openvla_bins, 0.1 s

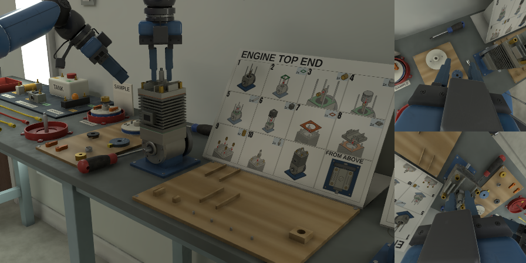R -83 -131 1026, 0 95 31, -100 3 -9, 23. L -200 -149 1169, 65 65 38, 23 31 -92, 45. Base. Camera 415, 0 -95 -31

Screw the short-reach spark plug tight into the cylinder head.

128 128 127 128 88 115 63 128 128 128 128 128 128 121 128 128 128
